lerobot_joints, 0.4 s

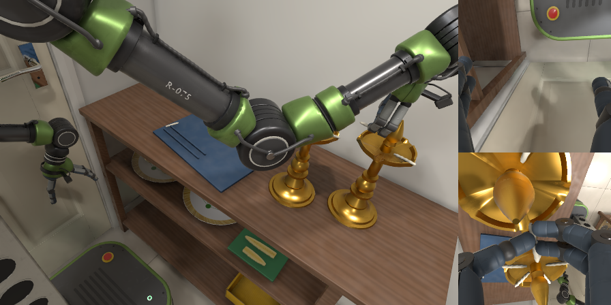R joints 42 44 83 33 -111 145, 546 -564 1096, -18 13 -97, -96 -23 14, 0, tips 0 -8 129, 12 6 131, -12 8 131. L joints -10 -35 100 0 -95 0, 160 205 654, 17 -3 -99, -97 17 -17, 126, tips 0 75 145, 12 -74 147, -12 -74 147. Torso joints 652. Base. Camera -74 -597 1466, 62 42 -67, 61 -79 7
{"right_j1.pos": 41.7, "right_j2.pos": 43.9, "right_j3.pos": 83.2, "right_j4.pos": 33.1, "right_j5.pos": -110.6, "right_j6.pos": 145.3, "right_grip.pos": 0, "right_thumb_x.pos": 0.0, "right_thumb_y.pos": -8.0, "right_thumb_z.pos": 129.0, "right_index_x.pos": 11.5, "right_index_y.pos": 6.2, "right_index_z.pos": 131.4, "right_middle_x.pos": -11.5, "right_middle_y.pos": 7.5, "right_middle_z.pos": 130.9, "left_j1.pos": -10.2, "left_j2.pos": -35.0, "left_j3.pos": 100.1, "left_j4.pos": 0.2, "left_j5.pos": -95.1, "left_j6.pos": 0.1, "left_grip.pos": 100, "left_thumb_x.pos": 0.0, "left_thumb_y.pos": 75.2, "left_thumb_z.pos": 145.4, "left_index_x.pos": 11.5, "left_index_y.pos": -74.1, "left_index_z.pos": 146.5, "left_middle_x.pos": -11.5, "left_middle_y.pos": -74.1, "left_middle_z.pos": 146.5, "t1.pos": 651.5, "forward.pos": 0.0, "left.pos": 0.0, "turn_left.pos": 0.0}

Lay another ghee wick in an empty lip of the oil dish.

{"right_j1.pos": 40.4, "right_j2.pos": 46.4, "right_j3.pos": 78.3, "right_j4.pos": 31.7, "right_j5.pos": -110.1, "right_j6.pos": 142.5, "right_grip.pos": 0, "right_thumb_x.pos": 0.0, "right_thumb_y.pos": -5.8, "right_thumb_z.pos": 128.7, "right_index_x.pos": 11.5, "right_index_y.pos": 1.2, "right_index_z.pos": 128.5, "right_middle_x.pos": -11.5, "right_middle_y.pos": 3.6, "right_middle_z.pos": 128.9, "left_j1.pos": -10.2, "left_j2.pos": -35.1, "left_j3.pos": 100.2, "left_j4.pos": 0.2, "left_j5.pos": -95.1, "left_j6.pos": 0.1, "left_grip.pos": 100, "left_thumb_x.pos": 0.0, "left_thumb_y.pos": 75.2, "left_thumb_z.pos": 145.4, "left_index_x.pos": 11.5, "left_index_y.pos": -74.1, "left_index_z.pos": 146.5, "left_middle_x.pos": -11.5, "left_middle_y.pos": -74.1, "left_middle_z.pos": 146.5, "t1.pos": 651.5, "forward.pos": 0.1, "left.pos": 0.3, "turn_left.pos": 0.0}
